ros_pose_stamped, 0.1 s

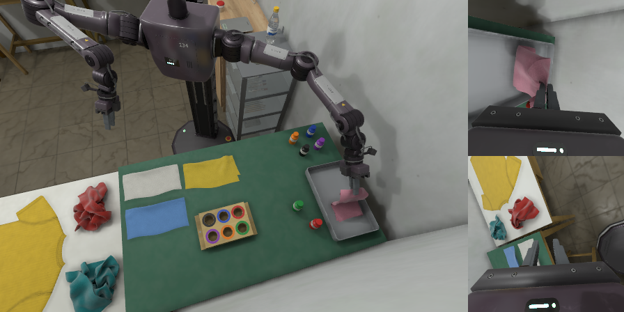R 433 -244 161, 49 -9 -87, -87 -11 -48, 28. L 526 805 143, 68 32 -67, 61 28 75, 3. Base. Camera 911 362 996, -46 -6 -89, -18 98 3
right_pose: {position: {x: 0.4329, y: -0.2436, z: 0.1607}, orientation: {x: -0.712, y: 0.652, z: -0.219, w: 0.139}}
right_gripper: {position: 0.0284}
left_pose: {position: {x: 0.5262, y: 0.8046, z: 0.1428}, orientation: {x: 0.492, y: 0.769, z: 0.345, w: 0.218}}
left_gripper: {position: 0.0030}
base: {forward: 0.0000, left: 0.0000, turn_left: 0.000}

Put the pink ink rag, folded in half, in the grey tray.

right_pose: {position: {x: 0.4331, y: -0.2436, z: 0.1606}, orientation: {x: -0.712, y: 0.652, z: -0.219, w: 0.139}}
left_pose: {position: {x: 0.5126, y: 0.7979, z: 0.1286}, orientation: {x: 0.500, y: 0.778, z: 0.321, w: 0.205}}
left_gripper: {position: 0.0031}
